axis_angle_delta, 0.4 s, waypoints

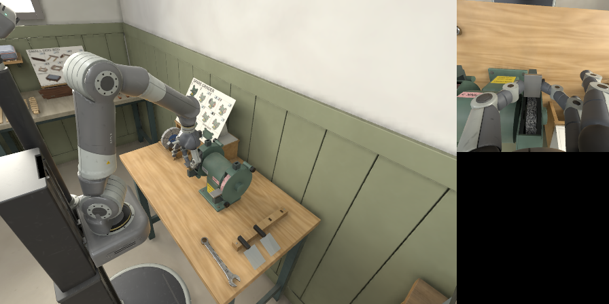R 441 119 198, 0 0 -100, -2 100 0, 28, tips 0 -28 176, 30 99 175, 0 24 178, -30 95 176. Base. Camera 34 -645 882, 52 62 -58, 79 -61 5

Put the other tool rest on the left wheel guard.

position: 0.0 0.0 -1.4; gripper: 1.4; thumb: 0.0 1.2 -0.4; index: 0.0 0.0 0.0; middle: 0.0 -1.9 -0.7; ring: 0.0 0.0 0.0
base: 0.0 0.0 0.0
